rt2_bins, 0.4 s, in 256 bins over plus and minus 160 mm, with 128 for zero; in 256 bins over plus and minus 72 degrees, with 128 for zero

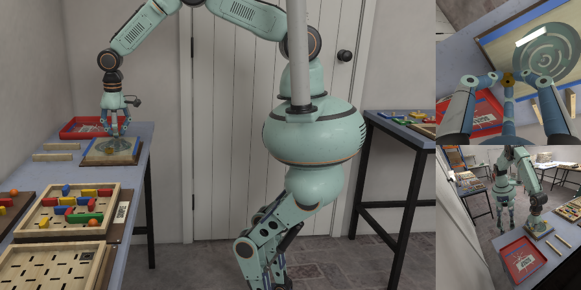R 522 270 51, 0 0 -100, 38 92 0, 21, tips 0 -19 146, 15 9 146, -16 10 146. Base. Camera -327 1221 457, 41 -85 -34, -90 -44 2

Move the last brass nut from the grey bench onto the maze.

0 128 128 128 128 127 36 245 128 128 128 128 128 128 128 127 128 128 128 128
